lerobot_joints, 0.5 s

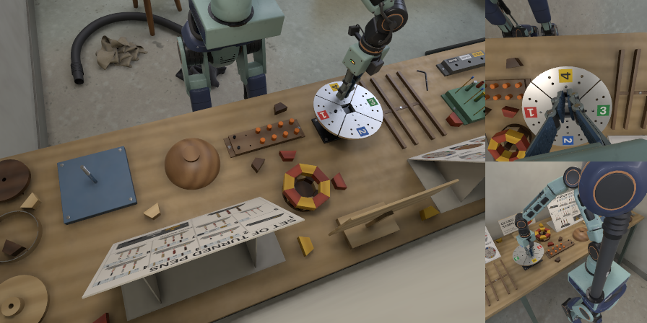R joints 8 37 53 112 -39 51 -127, 403 246 945, 0 0 -100, -23 97 0, 8. Torso joints 377. Base. Camera 855 -318 1662, -40 22 -89, 34 94 8
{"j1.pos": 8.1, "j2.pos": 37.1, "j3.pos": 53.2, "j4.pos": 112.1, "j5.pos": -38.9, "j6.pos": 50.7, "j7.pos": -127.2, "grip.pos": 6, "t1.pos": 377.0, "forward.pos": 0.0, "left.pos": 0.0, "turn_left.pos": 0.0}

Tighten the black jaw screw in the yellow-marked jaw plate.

{"j1.pos": -1.5, "j2.pos": 31.8, "j3.pos": 39.9, "j4.pos": 111.8, "j5.pos": -28.2, "j6.pos": 46.7, "j7.pos": -80.1, "grip.pos": 0, "t1.pos": 376.9, "forward.pos": 0.0, "left.pos": -0.1, "turn_left.pos": 0.0}
